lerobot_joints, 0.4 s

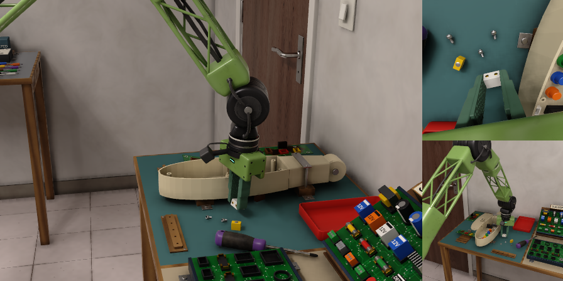R joints 11 46 100 2 38 -33, 856 -150 826, -6 4 -100, -33 94 6, 24. Torso joints 593. Base. Camera 583 -1249 1414, 18 92 -36, 98 -19 0
{"j1.pos": 11.1, "j2.pos": 45.9, "j3.pos": 99.6, "j4.pos": 2.3, "j5.pos": 38.5, "j6.pos": -32.5, "grip.pos": 23, "t1.pos": 593.5, "forward.pos": 0.0, "left.pos": 0.0, "turn_left.pos": 0.0}

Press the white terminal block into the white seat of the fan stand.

{"j1.pos": 10.7, "j2.pos": 51.6, "j3.pos": 89.0, "j4.pos": -7.2, "j5.pos": 71.1, "j6.pos": -17.3, "grip.pos": 0, "t1.pos": 593.4, "forward.pos": 0.0, "left.pos": -0.1, "turn_left.pos": 0.0}
